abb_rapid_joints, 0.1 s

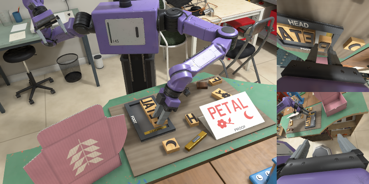R joints 152 119 84 142 -16 -115 -131, 294 -298 319, 50 55 -67, 58 -79 -22, 94. L joints 79 59 97 101 -65 -74 -3, 557 197 66, 22 -41 -88, 88 47 0, 34. Torso joints 726. Base. Camera 1216 276 738, -77 -17 -62, -15 98 -10
T_ROB_R: MoveAbsJ [152.1,119.4,83.8,141.6,-16.4,-114.9,-131.3], vmax, fine, tool0;
T_ROB_R: g_MoveTo 94.0;
T_ROB_L: MoveAbsJ [78.7,59.4,97.2,100.8,-64.7,-74.0,-2.7], vmax, fine, tool0;
T_ROB_L: g_MoveTo 33.8;
Set_torso [726.2];
Set_base [0.0,0.0,0.0];

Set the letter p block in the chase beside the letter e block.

T_ROB_R: MoveAbsJ [152.1,119.4,83.9,141.6,-16.4,-114.9,-131.2], vmax, fine, tool0;
T_ROB_L: MoveAbsJ [77.5,59.4,96.3,100.7,-66.4,-71.7,-3.8], vmax, fine, tool0;
T_ROB_L: g_MoveTo 24.9;
Set_base [0.1,0.0,0.0];
